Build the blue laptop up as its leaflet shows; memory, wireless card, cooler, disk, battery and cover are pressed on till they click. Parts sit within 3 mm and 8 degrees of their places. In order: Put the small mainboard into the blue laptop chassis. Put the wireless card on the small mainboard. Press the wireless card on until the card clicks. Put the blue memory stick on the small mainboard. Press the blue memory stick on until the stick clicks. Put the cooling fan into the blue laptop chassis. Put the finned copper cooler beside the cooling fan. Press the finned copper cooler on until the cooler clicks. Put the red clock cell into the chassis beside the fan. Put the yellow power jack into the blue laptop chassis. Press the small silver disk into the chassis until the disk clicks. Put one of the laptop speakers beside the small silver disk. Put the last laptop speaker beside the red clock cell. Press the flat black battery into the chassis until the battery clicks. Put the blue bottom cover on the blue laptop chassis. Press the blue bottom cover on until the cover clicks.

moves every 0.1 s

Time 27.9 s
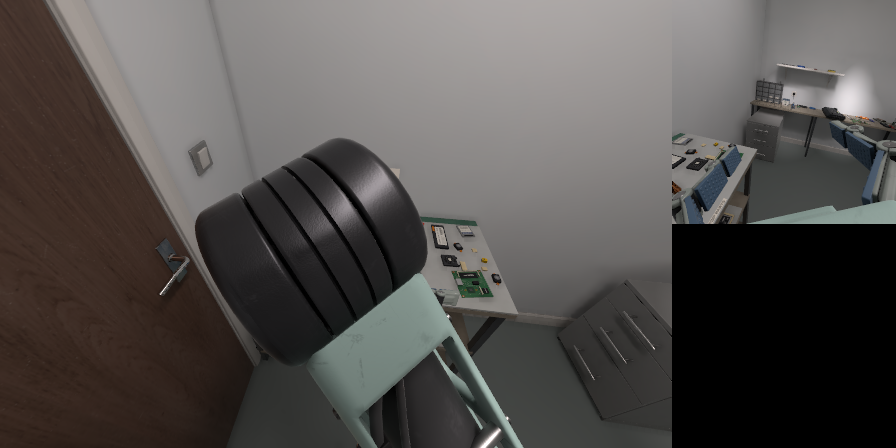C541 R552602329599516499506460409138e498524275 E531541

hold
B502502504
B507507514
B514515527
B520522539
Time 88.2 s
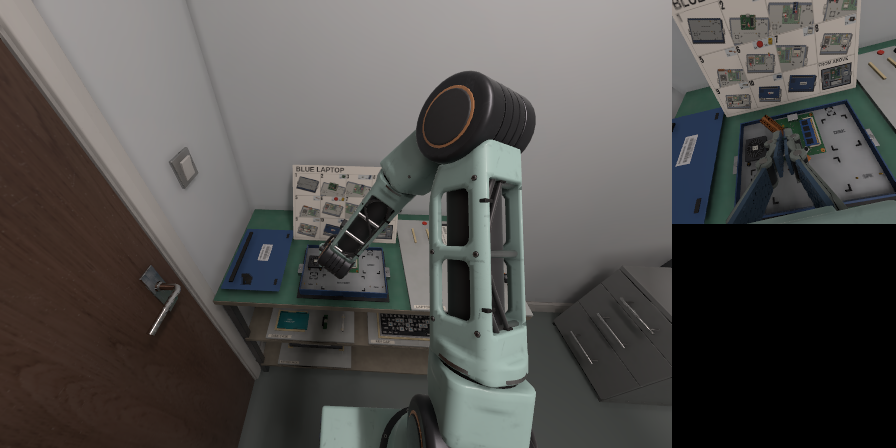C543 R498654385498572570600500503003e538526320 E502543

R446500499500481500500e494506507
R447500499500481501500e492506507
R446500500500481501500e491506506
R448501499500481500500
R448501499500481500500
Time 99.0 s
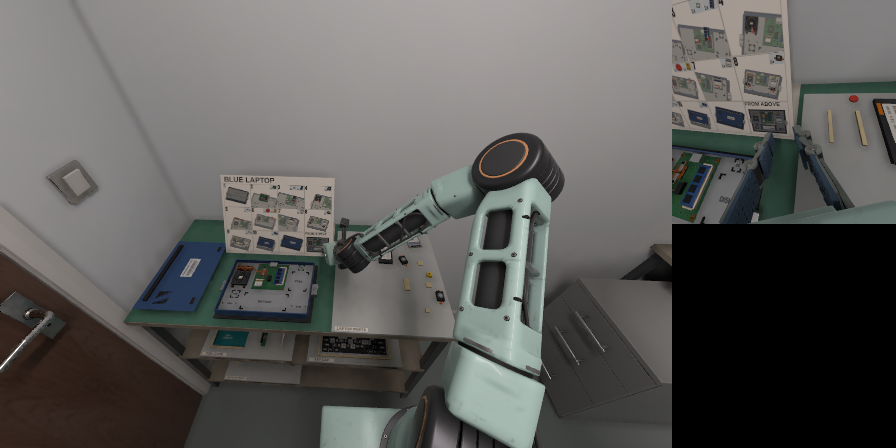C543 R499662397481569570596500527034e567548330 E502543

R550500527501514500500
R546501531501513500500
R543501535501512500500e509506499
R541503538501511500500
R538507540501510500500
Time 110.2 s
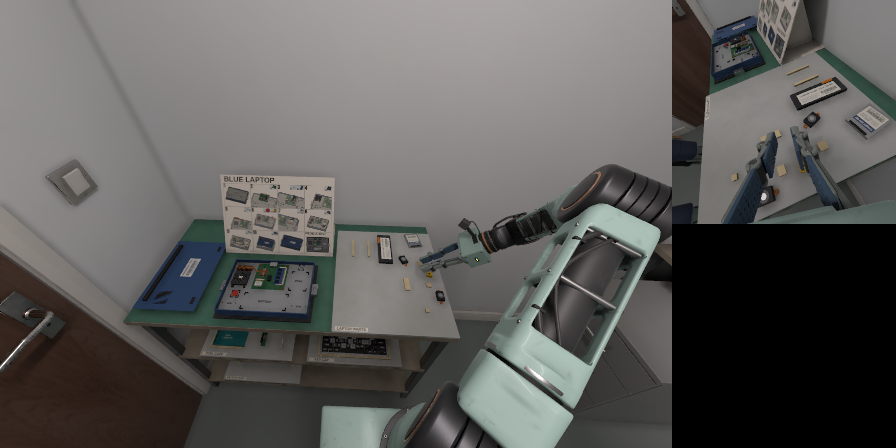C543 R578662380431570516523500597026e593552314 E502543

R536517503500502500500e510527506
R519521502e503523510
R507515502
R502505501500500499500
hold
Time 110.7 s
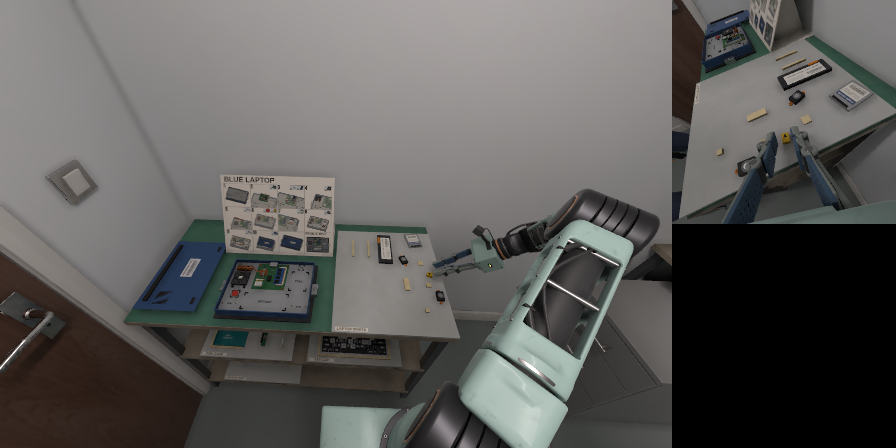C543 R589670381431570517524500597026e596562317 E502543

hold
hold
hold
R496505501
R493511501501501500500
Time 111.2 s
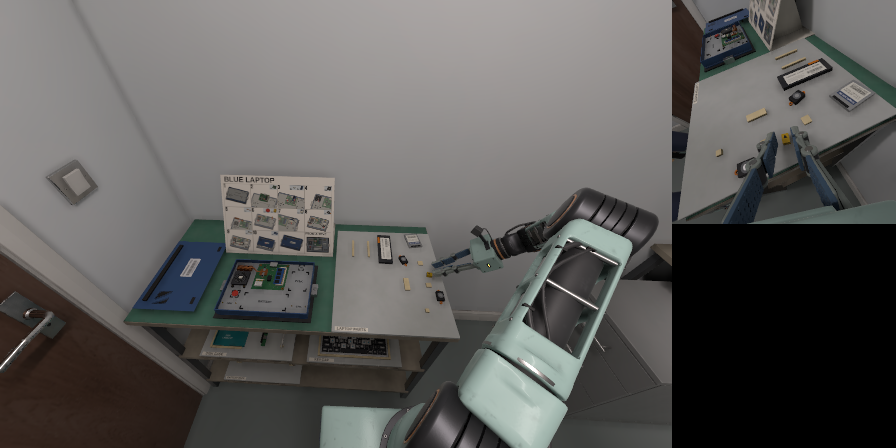C543 R588671381431571517524500597026e596562318 E502543

R492514501
R493514501
R494511502
R496507501
hold
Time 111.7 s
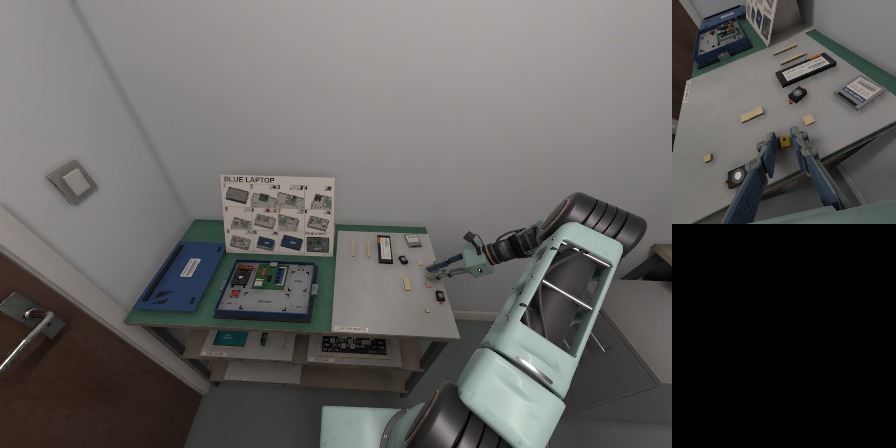C543 R585676382431570518525499597026e596565319 E502543

hold
R500500500500500500482
hold
hold
hold
hold
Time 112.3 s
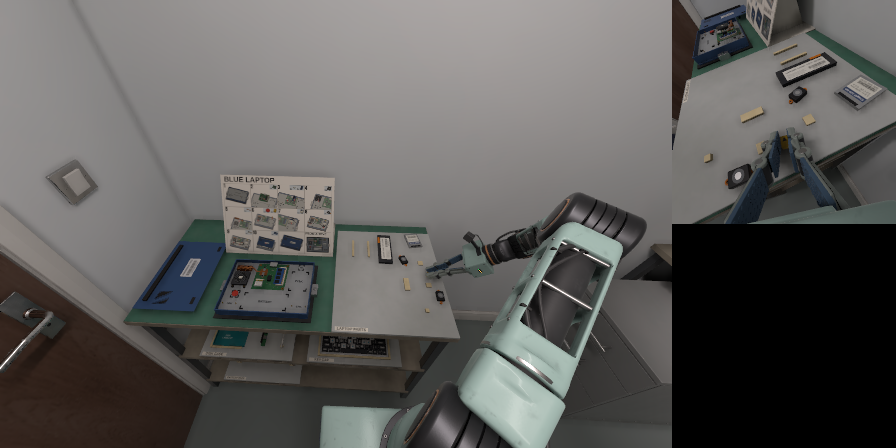C543 R584676382431570518525499597013e596565319 E502543

hold
R501500500500500500494
hold
R500500500
hold
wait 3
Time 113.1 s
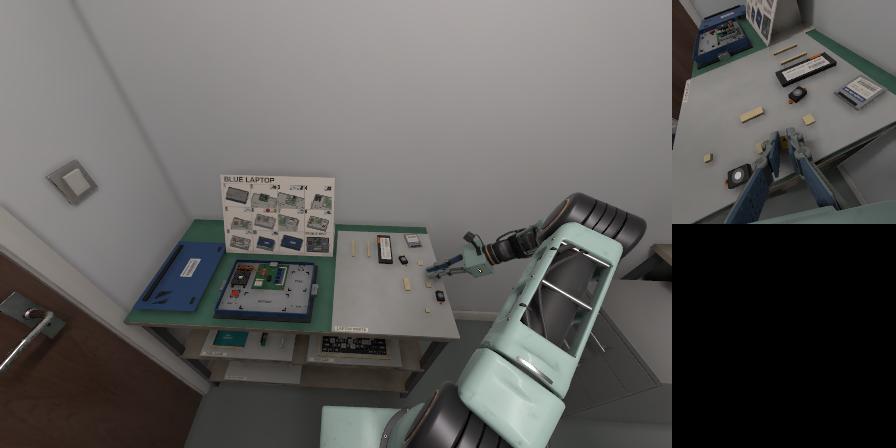C543 R585676382431570518525499597013e596565319 E502543

R500492500
R498483500500501500500
R490472500500504500500
R478466501500507500500
R463470503500512500500
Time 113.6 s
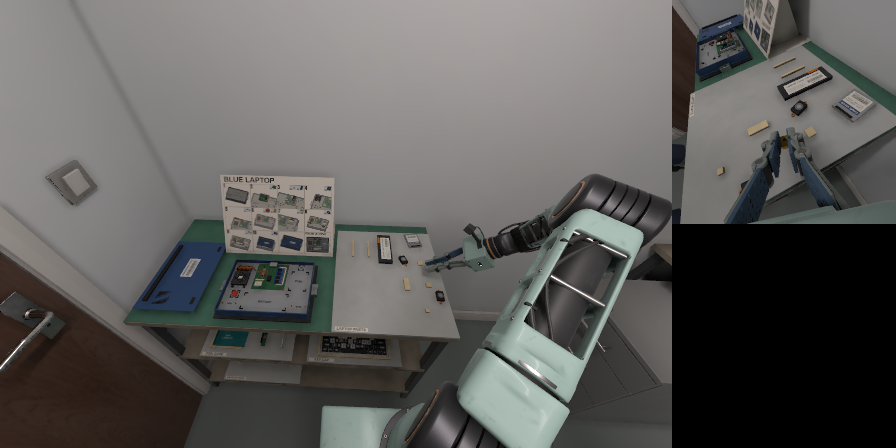C543 R580665382433571523531499595013e592553316 E502543

R451482503500515501500
R446492503500517501500
R446498503500518500500
R445500503500519500500
R448500502500518500500e500489489
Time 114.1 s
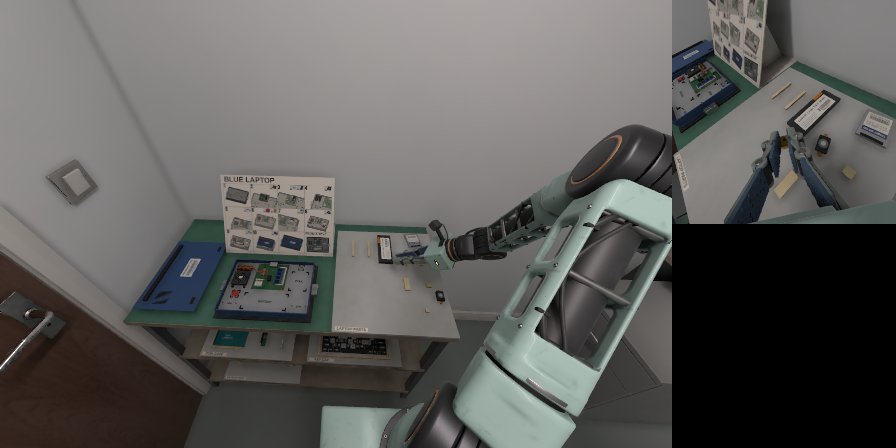C543 R551661384444570544560499580013e584536310 E502543

R463500500499512500500e505496491
R478500500499507500500
R484500501500505501500e510505495
R485500501500505501500e509505497
R484500500500505501500e499501502
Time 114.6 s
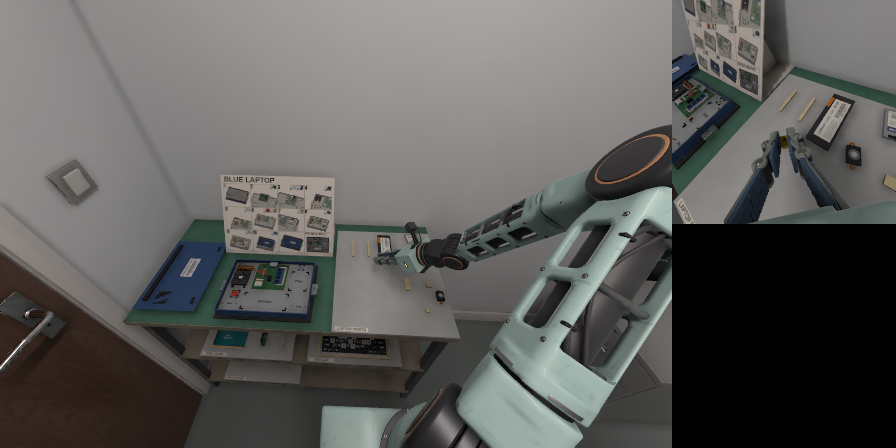C543 R537661384451571551572500569013e587536307 E502543

R483503498499505500500e470490517
R483501500500506500500e440479527
R479498503500508499500e426479527
R474498504500510499500e423484522
R472499504500511499500e429490516
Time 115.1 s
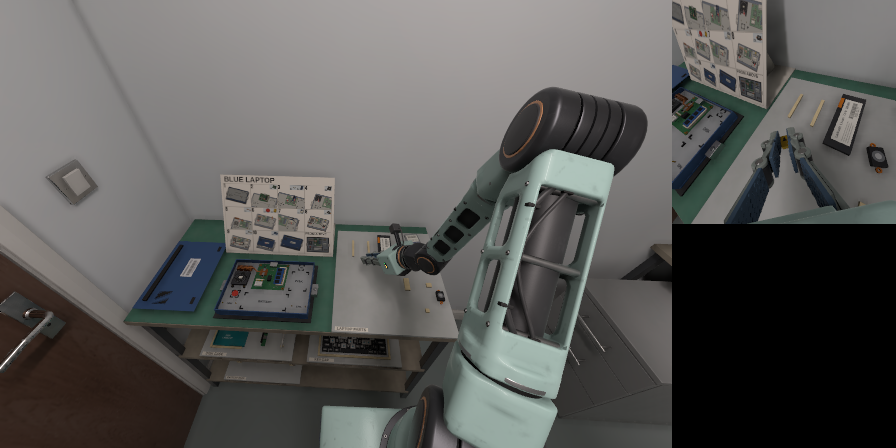C543 R526661384458571557580500559013e559528318 E502543

R467499504501512499500e431494510
R460499503500514499500e428496504
R455500502500516499500e426498497
R450500503500517500500e425500490
R448500503500518500500e424503483
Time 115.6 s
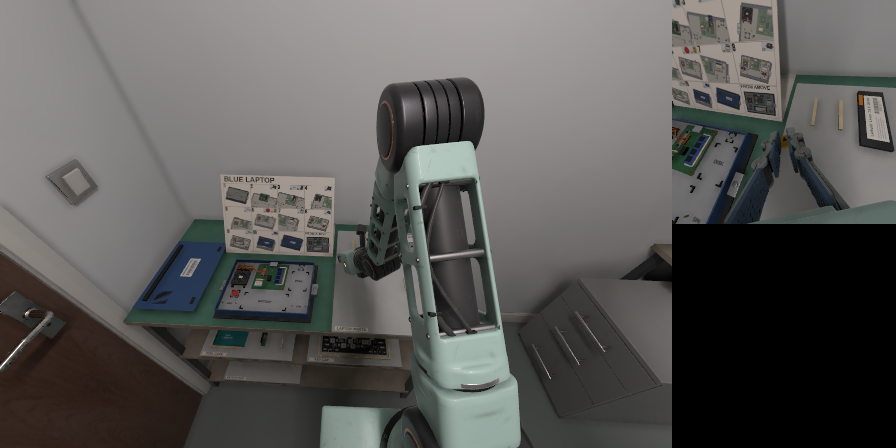C543 R504660386474571566593500536013e521526318 E502543

R447500502500518499500e424505475
R447501502500518499500e424509467
R450504502500517500500e426517462
R453507501500516500500e427525457
R458513500501514500500e432533458
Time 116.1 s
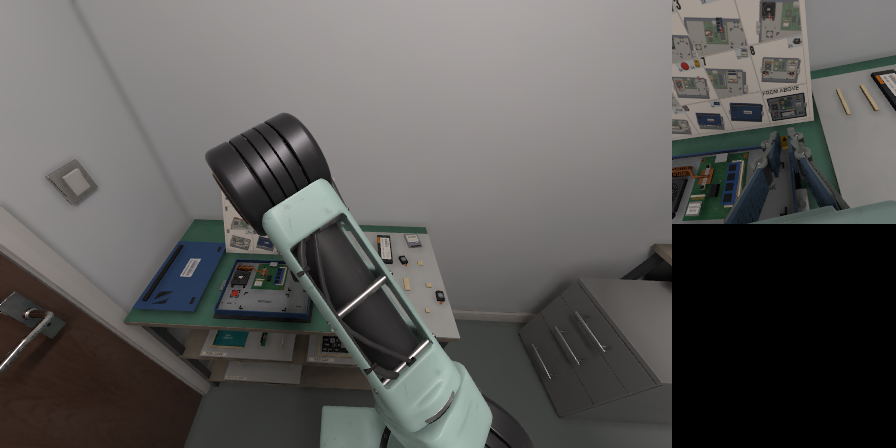C543 R479662387495571570600500508013e481533301 E502543

R470519500501509500500e446538468
R483519501501505501500e465531480
R494510500
R499502499500500500500
hold
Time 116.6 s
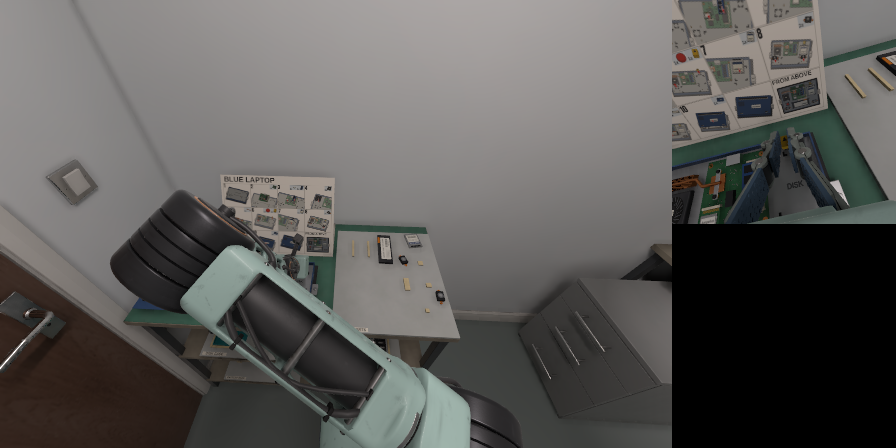C543 R468669387503570571600500496013e465545291 E502543

hold
R499508500e496507501
R499514499e492514501
R499513499501500500500e492513500
R499508499e494509499
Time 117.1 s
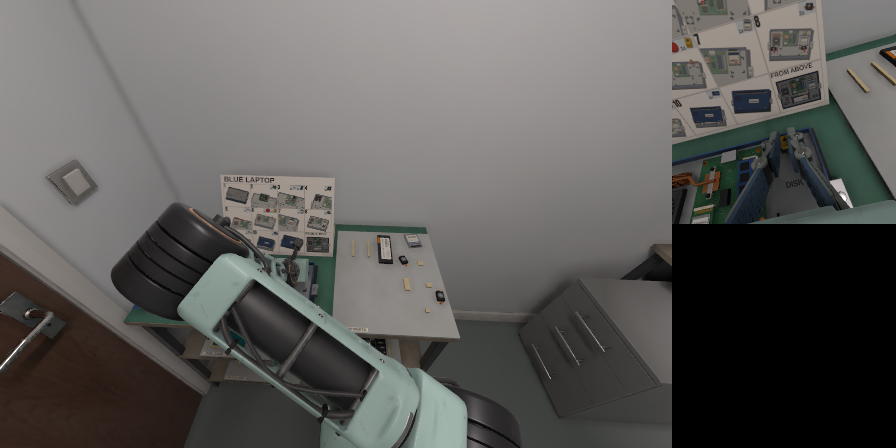C543 R468672387503571571600500496013e463549291 E502543

R500506500e496507499
R500507500e496507499
Re498504500
hold
hold
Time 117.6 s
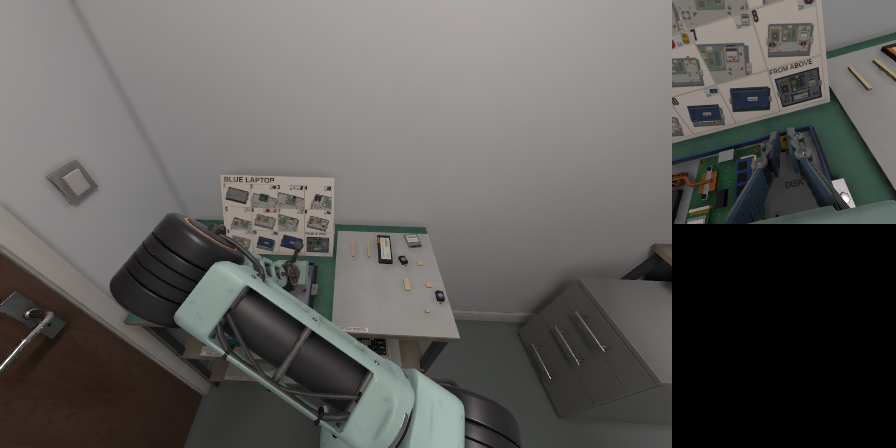C543 R468675387503570572600500496013e461551291 E502543

R500502500499500500510e498502498
R499501500499500500504e497502496
Re499501498
hold
R501500500
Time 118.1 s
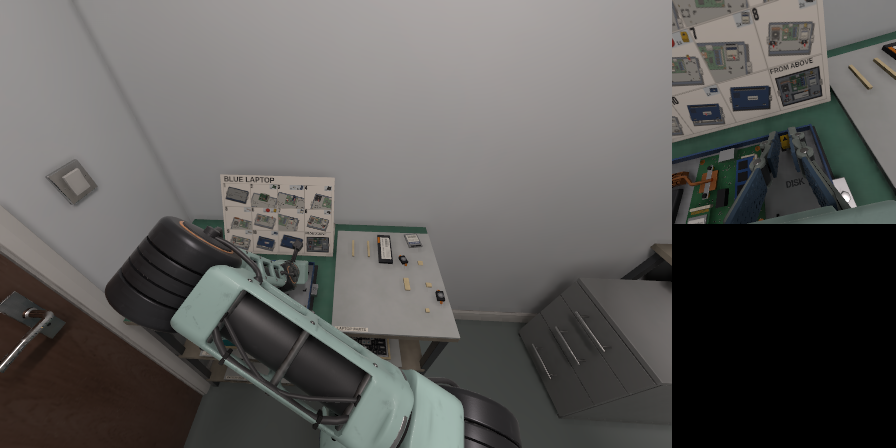C543 R467675387503570571600500496017e460552289 E502543

hold
hold
R500500500
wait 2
R500493500e499497494
R502484501e500491490
R512474503500499500500e509480496
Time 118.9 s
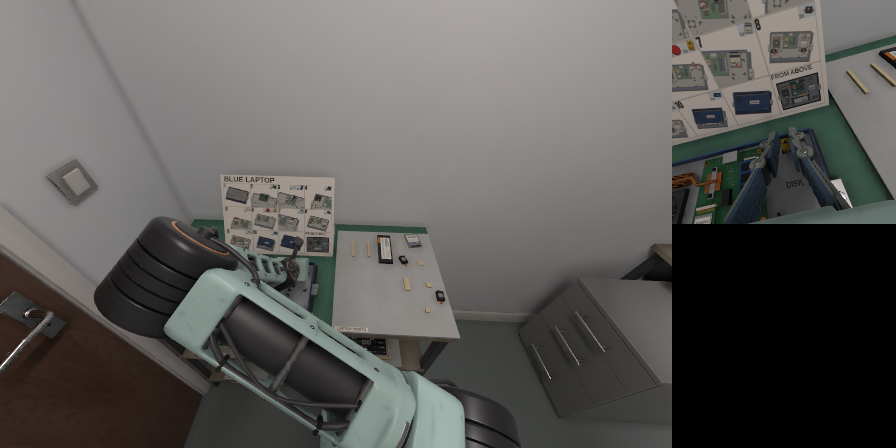C543 R469670387503570571600500496017e461550287 E502543

R524470507498499500500e523469508
R538478512497499500500
R547488515497498500540
R551495516496498500540
R551499515496498501540
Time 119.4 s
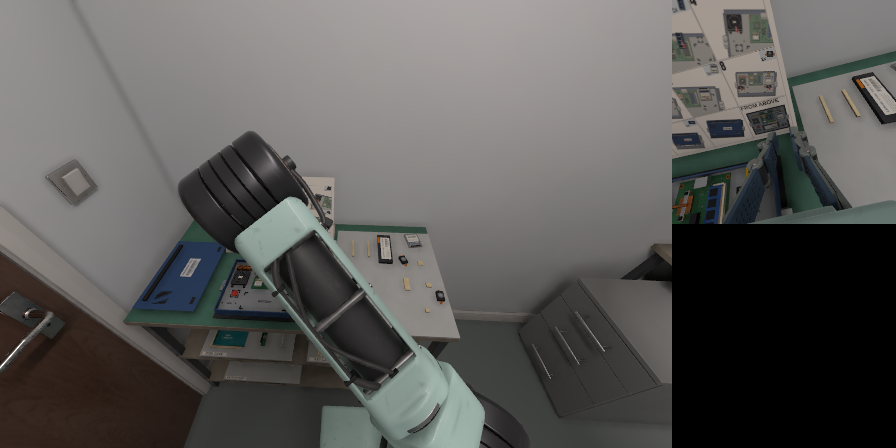C543 R491661394501574567600500499028e479535301 E502543

R551500515496498501540
R552500516496497500532
R550500516496497500500
R551501515496498500500e557493525
R552500515496498500500
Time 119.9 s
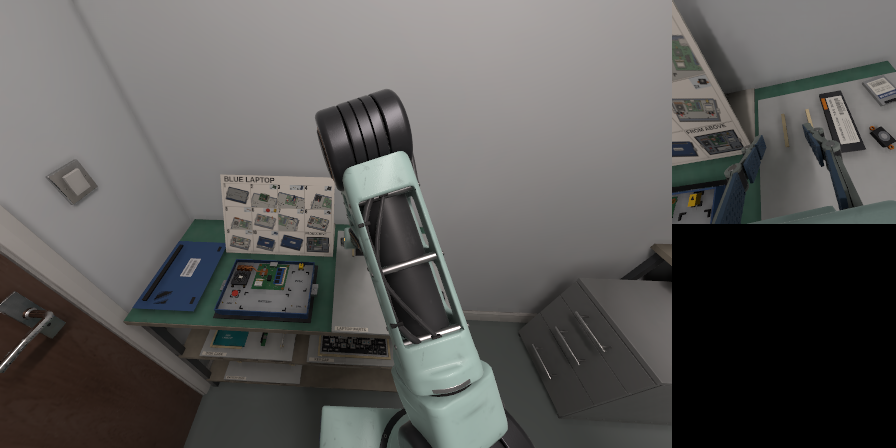C543 R520662403498579562600500503066e508530318 E502543

R552500516496498500500
R552501516496498500500
R551501515496498500500
R550501514497498500500
R550501514497498500500
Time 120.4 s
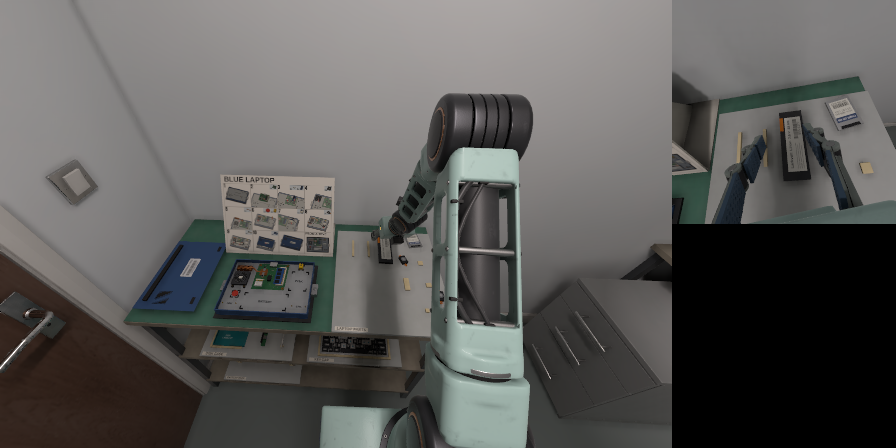C543 R547662412496583556600500508066e542530324 E502543

R547501514496498500500
R546500514497498500500
R548502515498498500500
R547507515498498500500
R541513513498498501500e557545488
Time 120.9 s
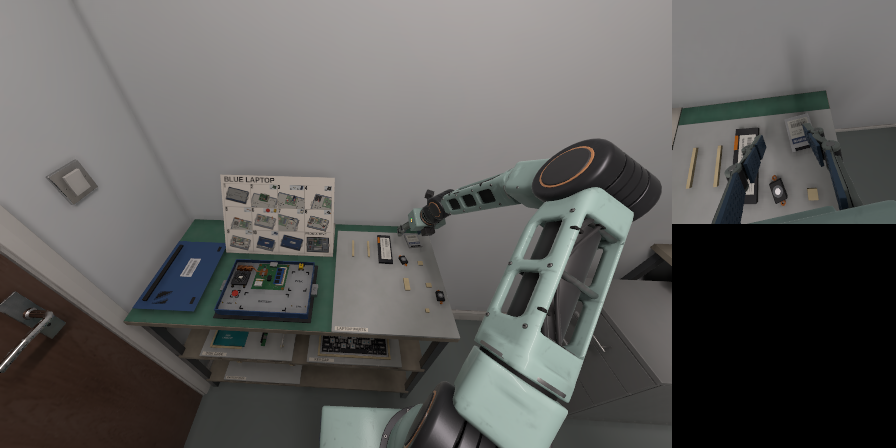C543 R573664420495586551599499511066e583545319 E502543

R527520508498499501500e536538495
R513518504
R502508502
hold
R500500500
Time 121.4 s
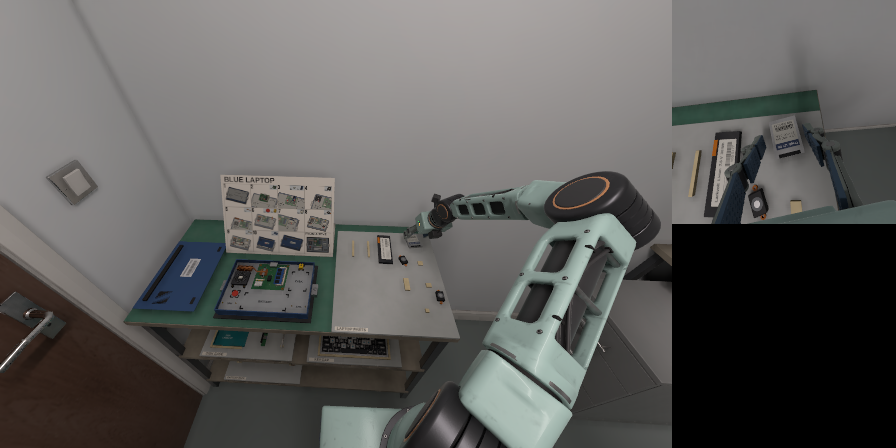C543 R578670421494587549599500511066e593556318 E502543

hold
R499505502501499500500
R499513505502500499500
R499517506
R499514505
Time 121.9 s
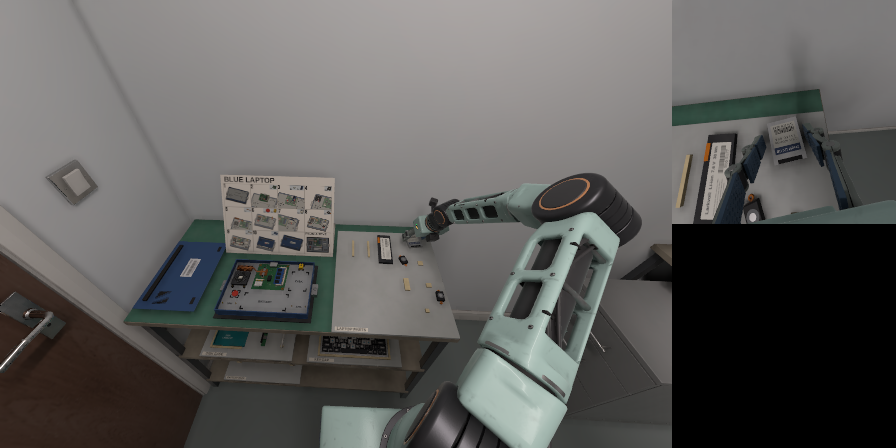C543 R578675423495586551599499511066e591558320 E502543

R500508503501500500500
hold
hold
hold
R500500500500500500479
hold
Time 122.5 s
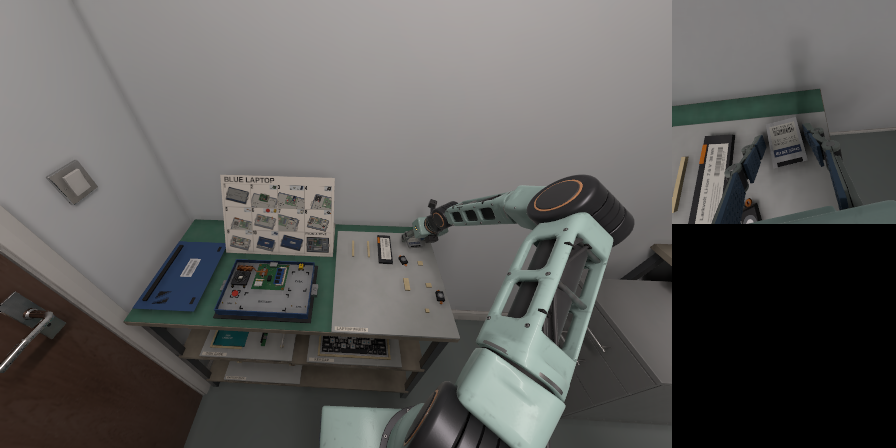C543 R578676424495586551599499511066e590560322 E502543

hold
hold
hold
hold
R500500500500500500492
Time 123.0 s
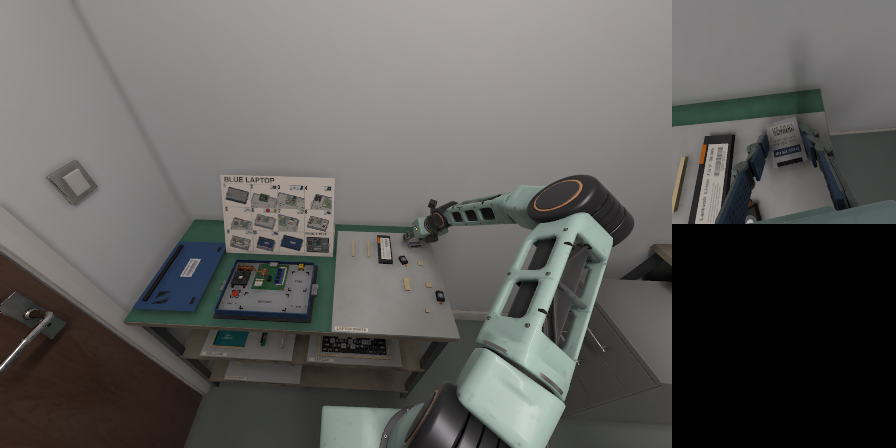C543 R578676424495586551599499511053e590560322 E502543

hold
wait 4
R500493500
R499483500500501500500
R495470498500504500500
R490464495499509500500
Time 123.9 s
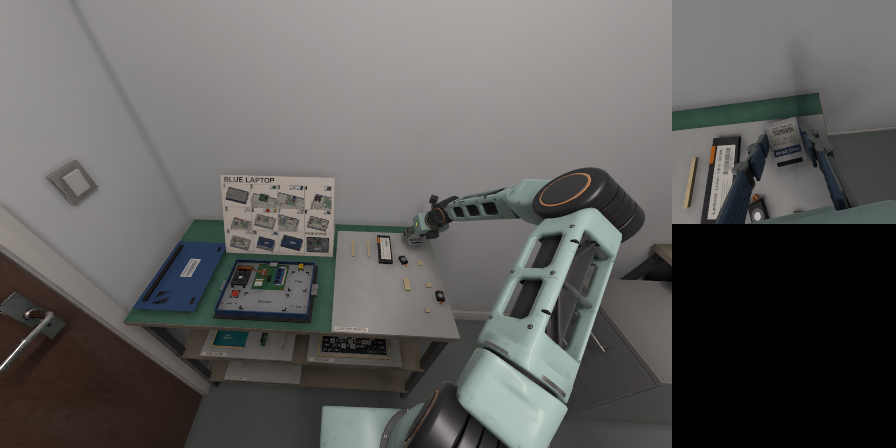C543 R577669423496585552600499509053e588554320 E502543

R484472493499514499500
R481484491499517499500
R479493491500519500500
R479497491500520500500
R480499491500520499500
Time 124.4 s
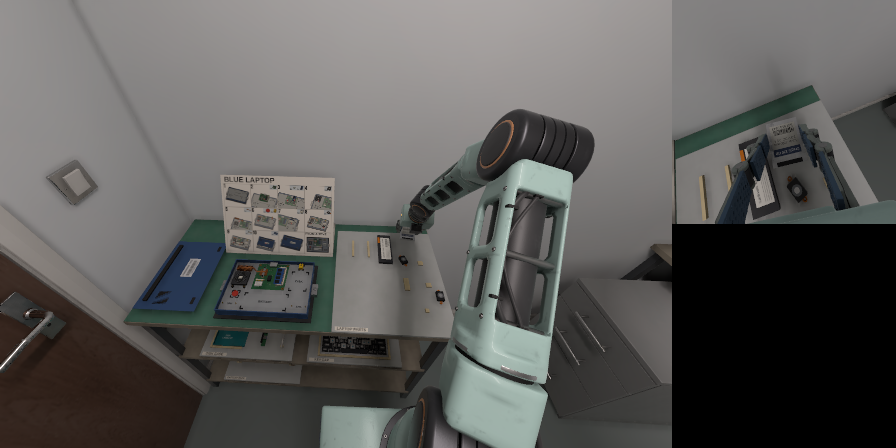C543 R567661419511586550598500478053e558536325 E502543

R479499491500520499500
R479498491500519499500
R479500490499519500500
R479501491500519500500
R479501491500519500500
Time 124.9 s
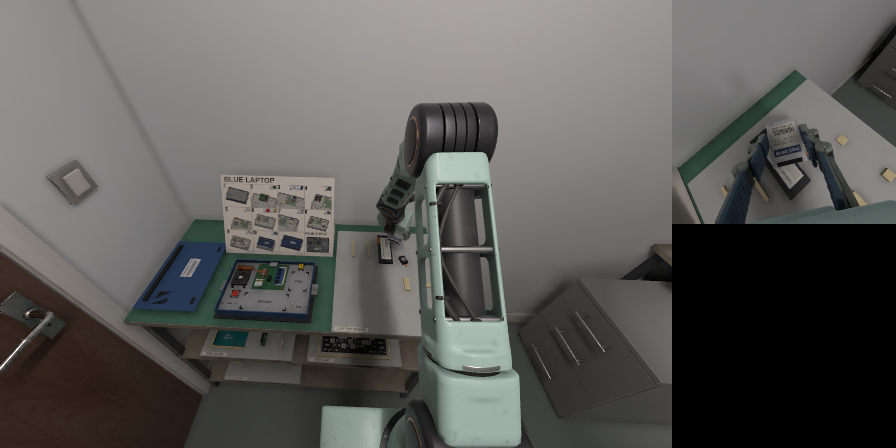C543 R555661414529586543583500445053e533534327 E502543

R478500490500519500500
R478500490500519500500
R478500490500519500500
R478500490500519500500
R478500491500519500500
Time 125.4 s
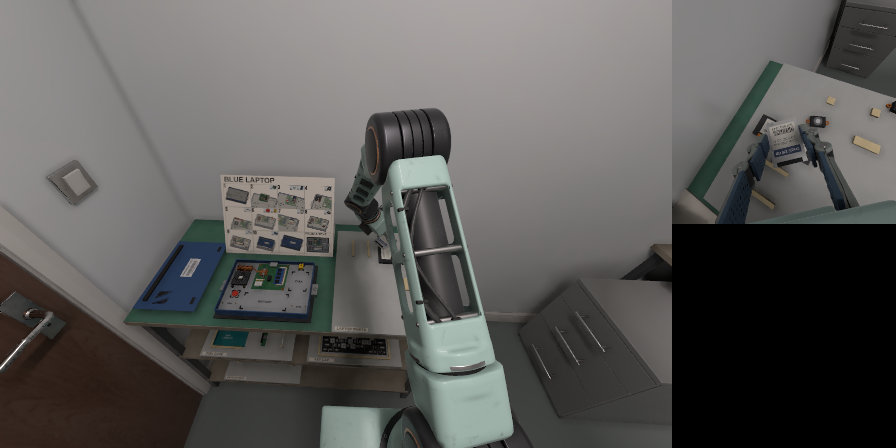C543 R543661408542586530558500419053e522537328 E502543

R478500491499518500500
R479500491500518500500
R479500490500519500500
R478499490500519500500
R478500490500519500500
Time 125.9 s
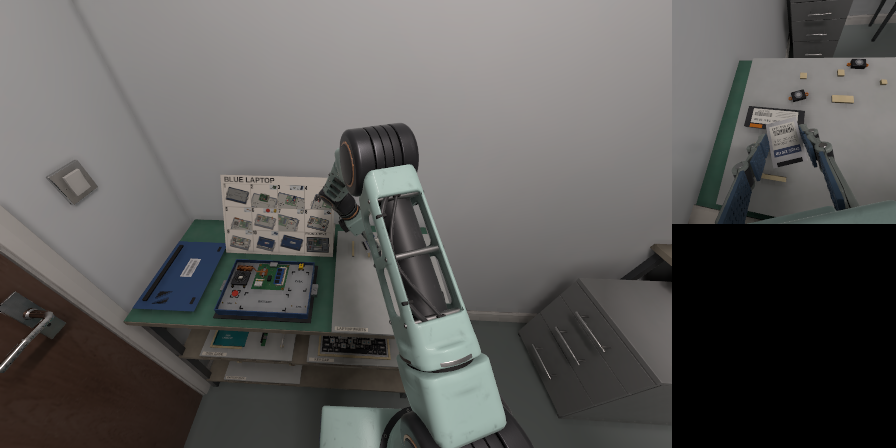C543 R531661403549586513526499403053e514543330 E502543

R478500491500519500500
R478500490500518500500
R478500490500518500500
R479500491500519500500
R478501491500519500500
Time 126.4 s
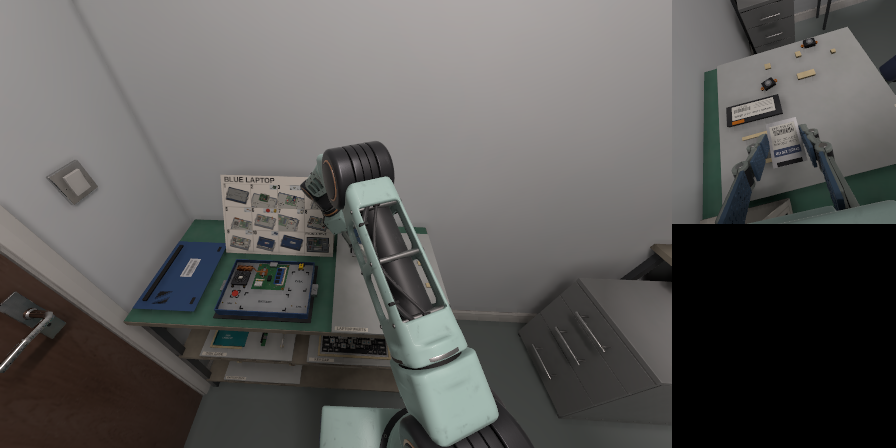C543 R519661397550586494490499401053e508551333 E502543

R478500491500518500500
R478500490500518500500
R478500490500519500500
R478500490500519500500
R477500491501519500500
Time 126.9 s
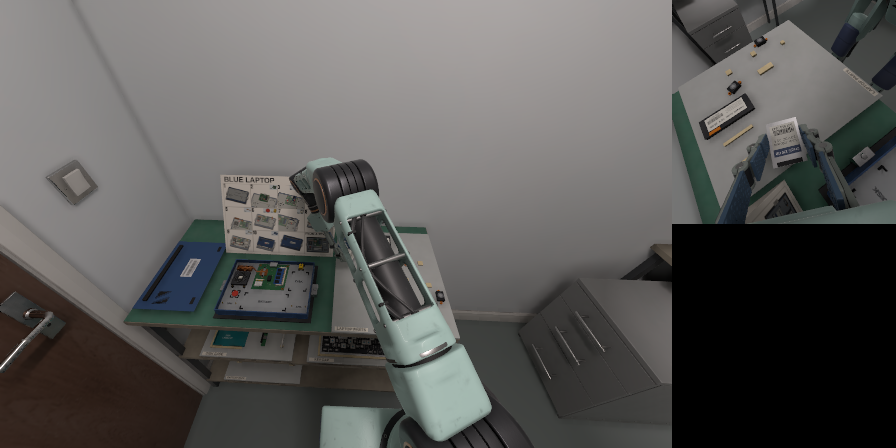C543 R507661392545586477456499410053e504560335 E502543

R478500490501519500500
R478500490500519500500
R478501490500519500500
R477501490500519500500
R477500491500519501500
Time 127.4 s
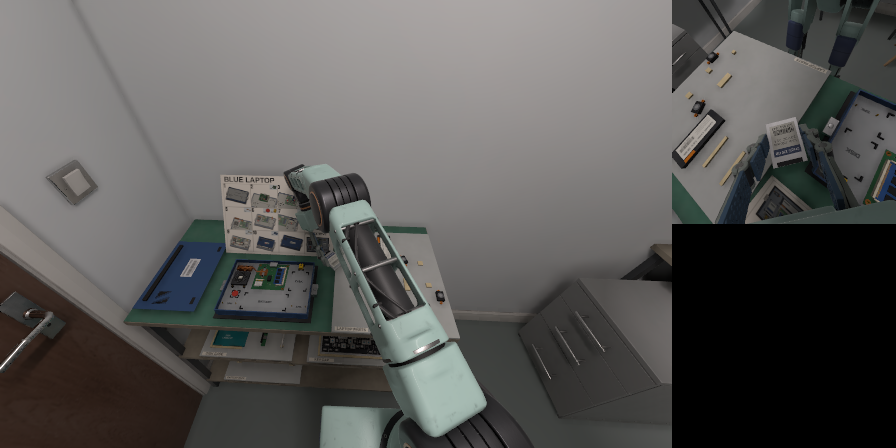C543 R495661386535586463427500432053e502567337 E502543

R478500491500518501500
R478500490500519500500
R477500490500519500500
R478500491500519500500
R478500491500519500500
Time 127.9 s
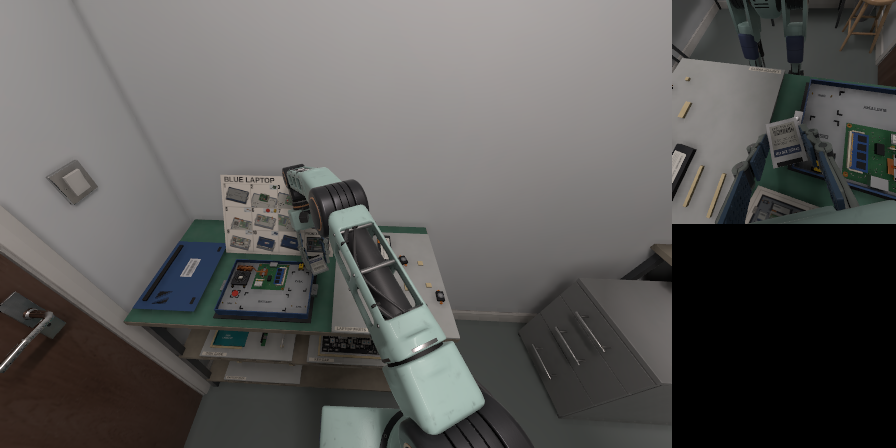C543 R482661381519586453408500462053e501570338 E502543

R477500491500519500500
R477501491501519500500
R478504490501518500500
R479509490500518500500
R483517493500514501500
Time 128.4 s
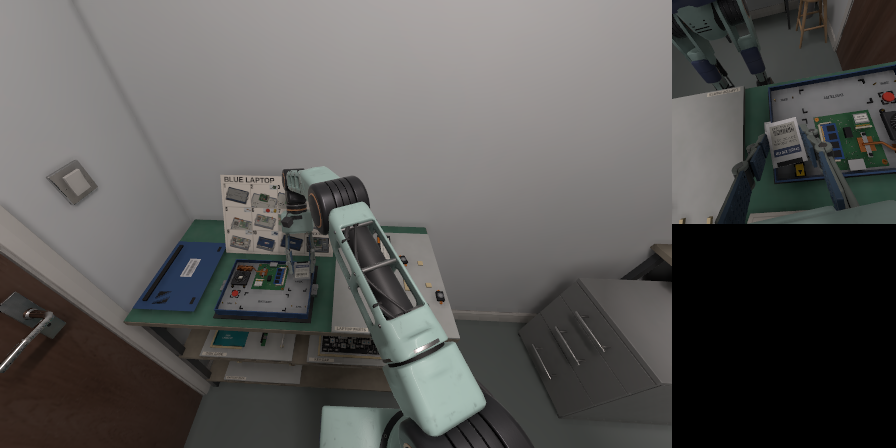C543 R470663376502587450400501496053e501568337 E502543

R490521497500508501500
R496515499500504500500
hold
hold
hold
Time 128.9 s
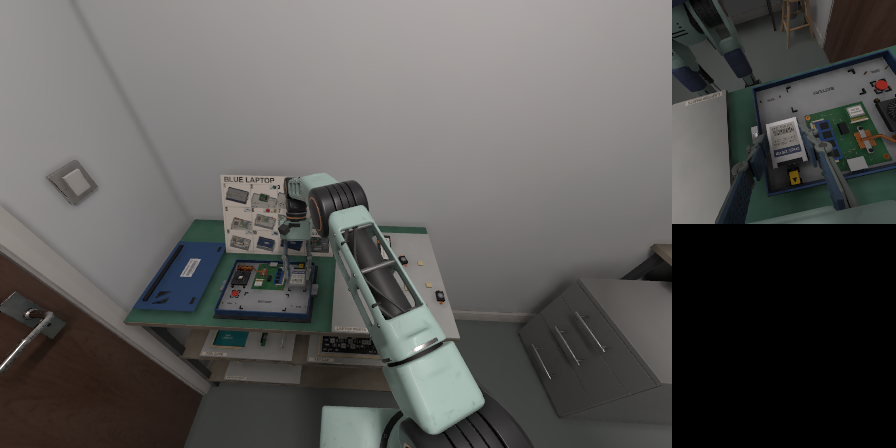C543 R467669375498586450400500504053e501570338 E502543

R501506499500500501500
R501511499
R501511499500500501500
R500508500
R500507500
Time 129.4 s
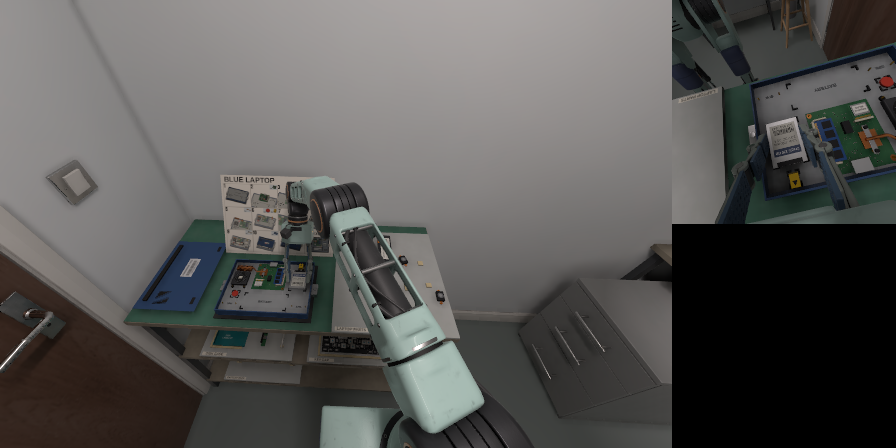C543 R468673375497586450400499504053e502572339 E502543

R500506500
hold
R500503500
hold
hold
R500508498
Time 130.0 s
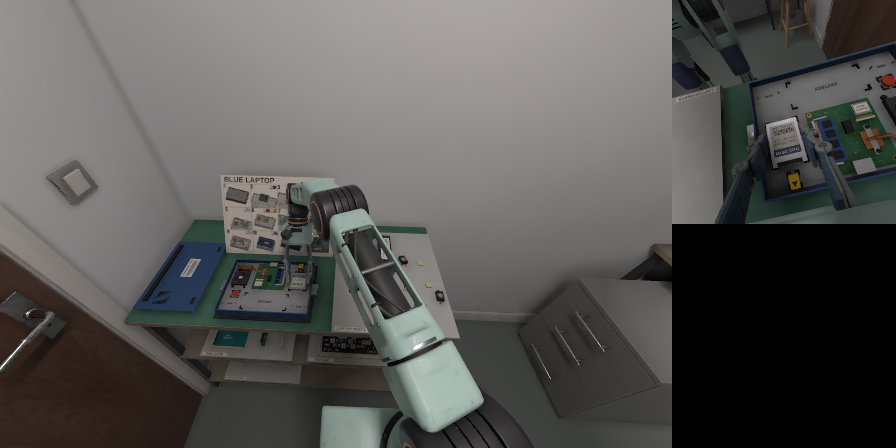C543 R467674375496586450400498504053e501573339 E502543

R500512497
R500516496
R500519495
R500519495
R500518495
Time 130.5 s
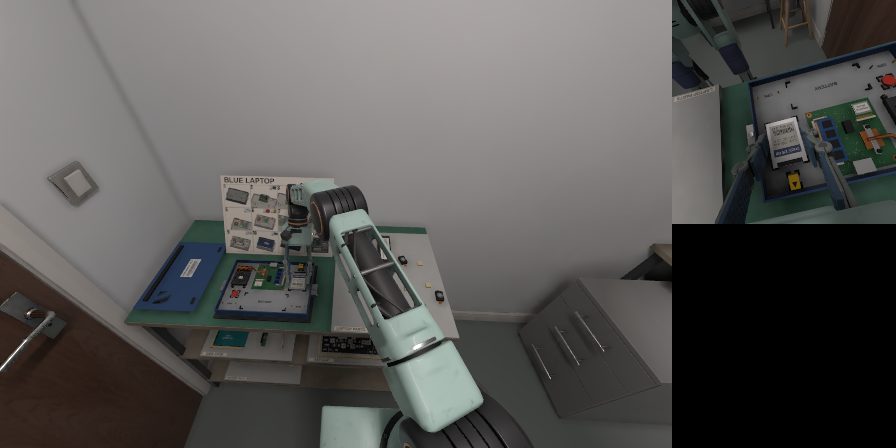C543 R467675375496587450400498504053e501574340 E502543

R500511498
R500504500
R500500500
R500498500
R500497500
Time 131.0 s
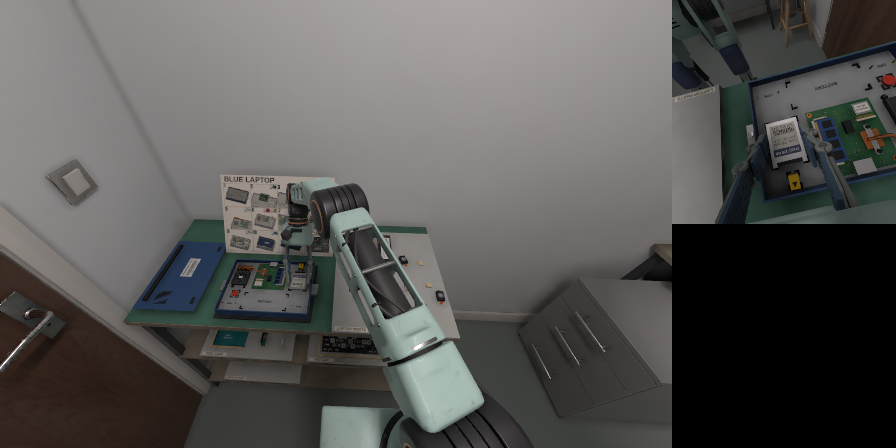C543 R468674374496587450400498504053e502572338 E502543

hold
hold
R500499500500500499510
R500499500500500499504
R500500500
hold
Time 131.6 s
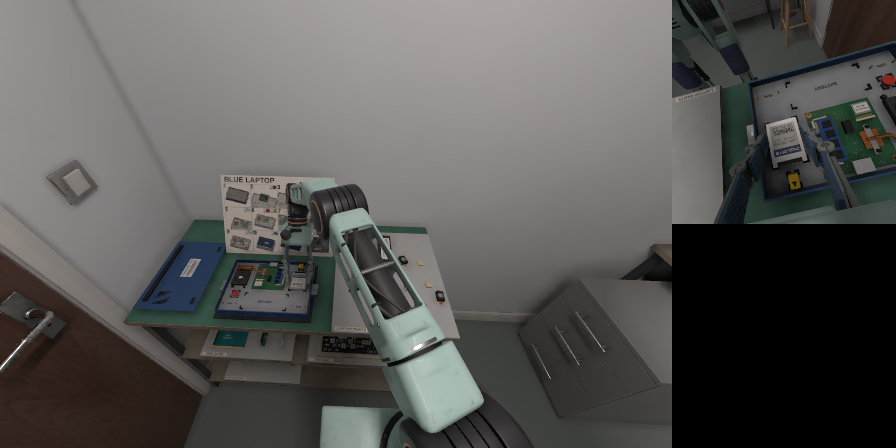C543 R467674375497587450400499504057e501573339 E502543

hold
R500500500
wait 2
R500493500
R501484500500499500500
R507475499500495500500
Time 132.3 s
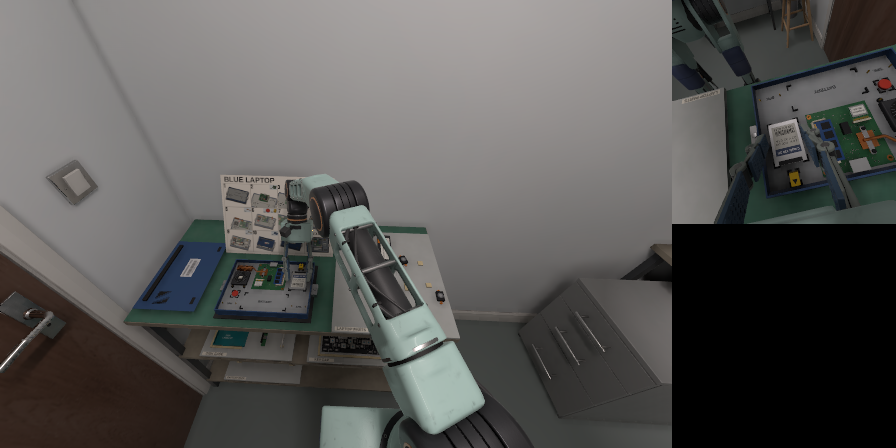C543 R468670374498587450400499503057e502571338 E502543

R514471497499490500500
R520476497499485500500
R524487496498482500479
R525496495498481500500
R525500495498482499500
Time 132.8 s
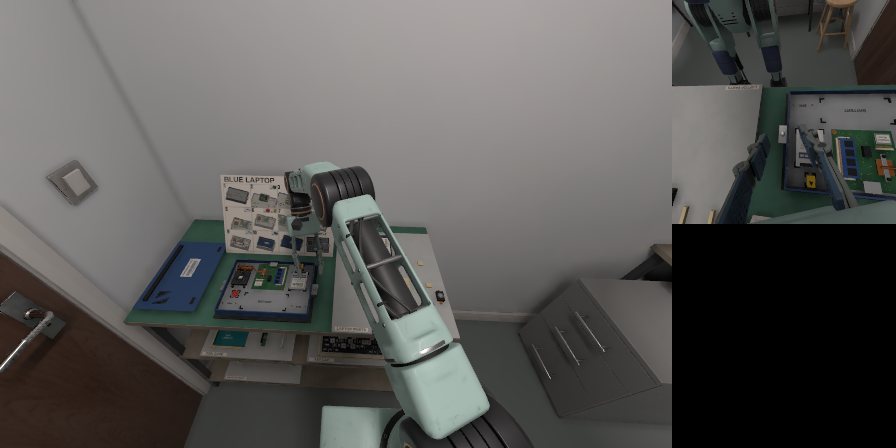C543 R480662372513586450404498473046e503562336 E502543

R526500496498482499500
R525500496498481499500
R526500496499481499500
R525499496499482499500
R526499496499481499500
